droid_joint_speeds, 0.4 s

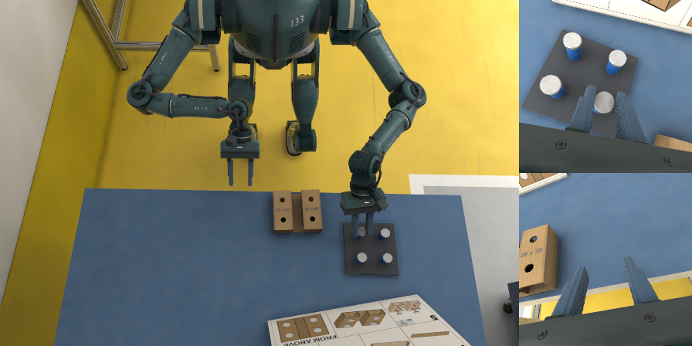R joints 74 35 -78 118 26 -88 -102, 541 -98 64, 82 0 -58, 0 -100 -1, 45. L joints 76 34 -62 77 45 -77 -135, 686 245 72, 64 10 -76, 14 -99 0, 25. Torso joints 298. Base. Camera 956 -18 1162, -37 -2 -93, -2 100 -2

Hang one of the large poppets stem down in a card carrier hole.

[0.00, 0.00, 0.00, 0.00, 0.00, 0.00, 0.00, 0.59, 0.15, -0.09, 0.03, 0.04, 0.07, -0.19, -0.02, 0.87, 0.000, 0.000, 0.000, 0.000]
